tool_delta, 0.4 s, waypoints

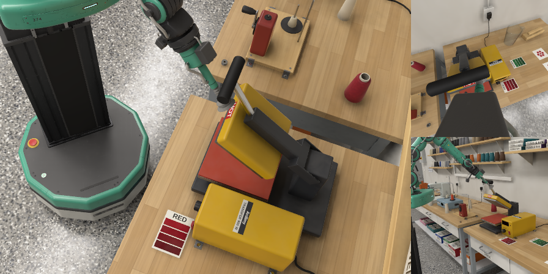R 117 846 554, 56 73 -39, -58 0 -82, 40. Camera 1206, 7 87 49, 100 -8 0

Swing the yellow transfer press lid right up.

R528495499502499500500
